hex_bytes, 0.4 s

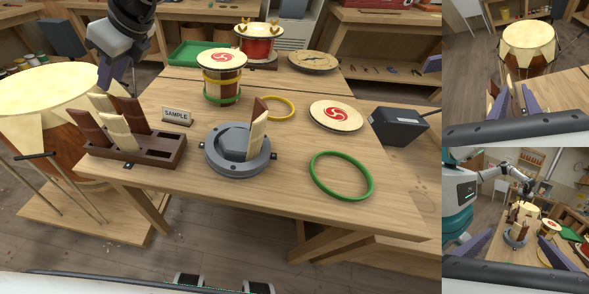R 320 126 203, -90 36 26, 21 -16 96, 128. L -273 208 398, -64 74 20, 30 0 95, 36. Base. Head 6 49. Camera 403, 0 76 65, 100 0 0

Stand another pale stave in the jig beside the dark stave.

8008008008008008000008DF7219D38C57E2729B2B800800800800800
